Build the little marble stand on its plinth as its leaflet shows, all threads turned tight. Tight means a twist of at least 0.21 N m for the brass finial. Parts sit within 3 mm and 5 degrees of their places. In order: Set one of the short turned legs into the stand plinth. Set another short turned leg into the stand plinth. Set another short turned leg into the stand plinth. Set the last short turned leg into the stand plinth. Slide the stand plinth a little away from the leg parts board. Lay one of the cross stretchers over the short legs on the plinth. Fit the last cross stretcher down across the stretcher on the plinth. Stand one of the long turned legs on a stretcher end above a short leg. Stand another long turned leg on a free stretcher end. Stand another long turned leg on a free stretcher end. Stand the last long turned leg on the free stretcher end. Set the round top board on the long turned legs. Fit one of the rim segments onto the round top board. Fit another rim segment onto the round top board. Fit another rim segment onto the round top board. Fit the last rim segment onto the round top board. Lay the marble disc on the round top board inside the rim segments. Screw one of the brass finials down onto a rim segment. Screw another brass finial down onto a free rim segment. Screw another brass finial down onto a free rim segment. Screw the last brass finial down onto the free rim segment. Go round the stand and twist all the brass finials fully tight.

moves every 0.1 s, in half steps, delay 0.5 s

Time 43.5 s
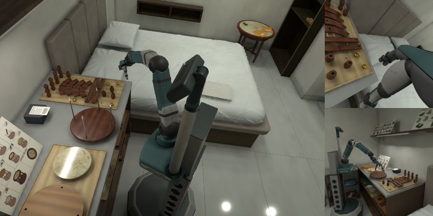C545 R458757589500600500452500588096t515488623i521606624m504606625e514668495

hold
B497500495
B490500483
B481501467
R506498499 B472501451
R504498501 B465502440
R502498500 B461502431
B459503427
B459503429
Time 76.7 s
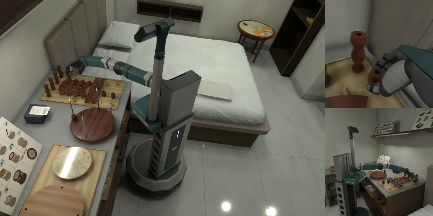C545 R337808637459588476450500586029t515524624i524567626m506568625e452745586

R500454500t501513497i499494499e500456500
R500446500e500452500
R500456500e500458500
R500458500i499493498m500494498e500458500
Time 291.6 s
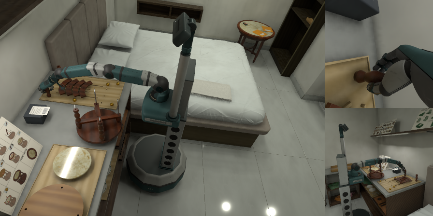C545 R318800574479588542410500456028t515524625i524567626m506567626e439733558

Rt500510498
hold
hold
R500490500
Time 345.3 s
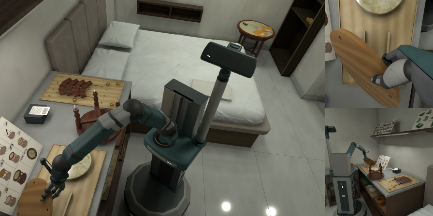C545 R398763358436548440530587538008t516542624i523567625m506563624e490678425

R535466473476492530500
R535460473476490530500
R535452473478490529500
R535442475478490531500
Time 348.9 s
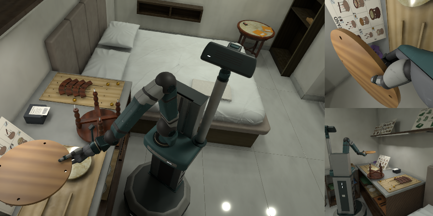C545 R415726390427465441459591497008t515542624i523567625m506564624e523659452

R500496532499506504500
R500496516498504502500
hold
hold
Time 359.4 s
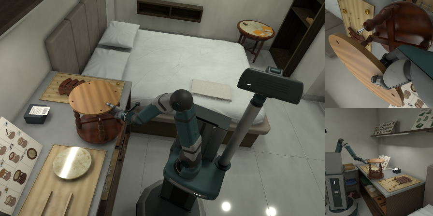C545 R446743491417467545477593528009t515542623i524567625m505565625e538664427

R498498512507498491500
R498498514506498487500
R498504512
R499512506504500497500
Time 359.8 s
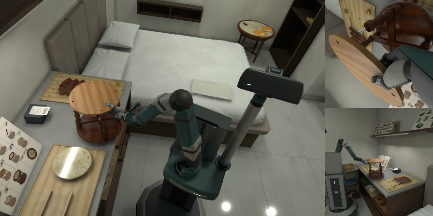C545 R446743492417466545478593529009t515542623i524567625m505565625e538664428

hold
hold
hold
R500498500
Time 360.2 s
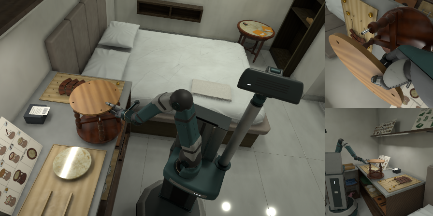C545 R445744494414473543486594531009t515542623i524567625m505565625e539664428

hold
R500502500
R500504500
R500508500
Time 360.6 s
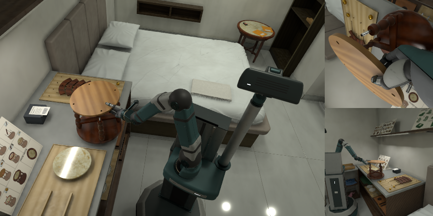C545 R445746495413473543487594532009t515542623i524567625m505565625e538664429

R500508500
R500508500
R500508500
R500504500
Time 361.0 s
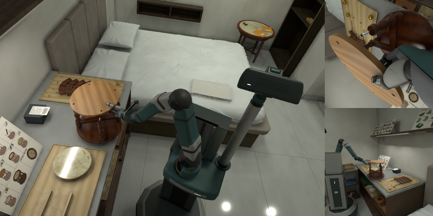C545 R445746495414473543487594532009t515542623i524567625m505565625e537664429

hold
R500498498502500502500
hold
hold
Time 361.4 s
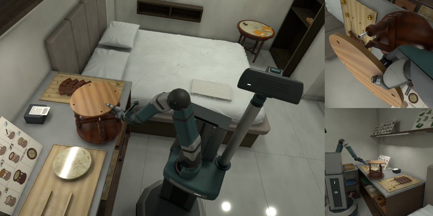C545 R445748495414473543487594532009t515542623i524567625m505565625e536665430

R499496494502498502500
R498496488
R500498482502496502500
R497498478
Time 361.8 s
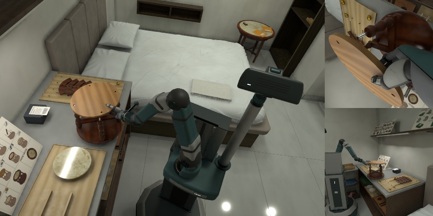C545 R445749495413474543487594532009t515542623i524567625m505565625e535665430

R497498476501496504500
R497498476503496504500
R495498478502494502500
R495498480
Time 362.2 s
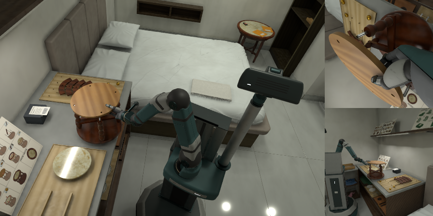C545 R445749493413474542487594532009t515542623i524567625m505565625e536665429

R496496484
hold
hold
R497498492503498504500
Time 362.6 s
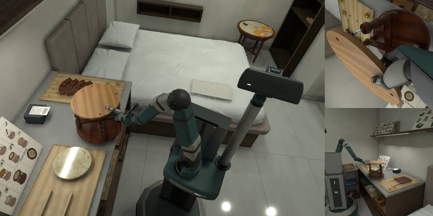C545 R445749490412474540486594531009t514542623i524567625m506565625e537664428

hold
hold
hold
R495496491
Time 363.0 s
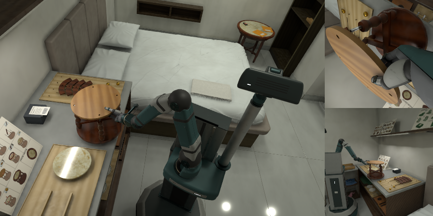C545 R445749488412474539486594531009t514542623i524567625m505565625e537664428

R494498487503496504500
R494502487
R495506491501498506500
R495508495501498508500
R495510495501498508500
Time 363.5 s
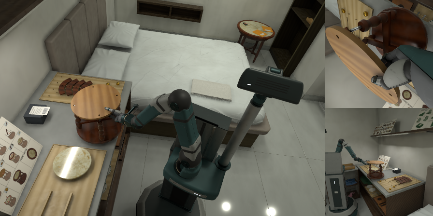C545 R445749488412474539486594531009t514542623i524567625m506565625e537664428

R495510495501498506500
R495508495501498506500
R495508497501498508500
R495510497
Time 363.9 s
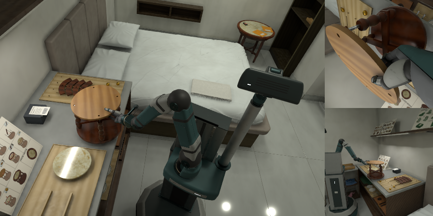C545 R445750487412473539484594531009t514542623i524567625m505565625e535665428

R495512497501498506500
R500498500502498502500
R498494498503498504500
hold
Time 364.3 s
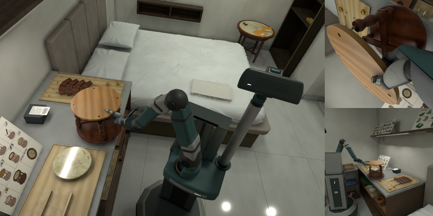C545 R445752487413470539482594530009t515542624i524567625m505565625e533666430

hold
hold
hold
hold
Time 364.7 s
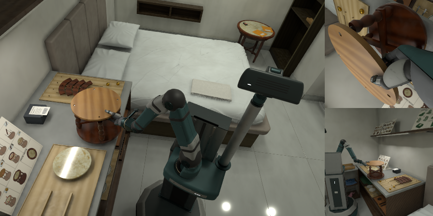C545 R445753487414469540480593530009t516542624i524567625m505564625e532667430

R498498498501498504500
R498496498
hold
Rt500525487
R498500498
R498502498
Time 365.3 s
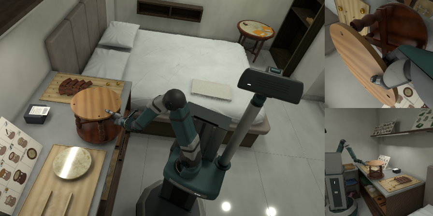C545 R445753487414468540480593530009t516542624i524567625m505564625e532667431

R498506498
R498508498
R498510498
R500498500t498525488m501488495
hold
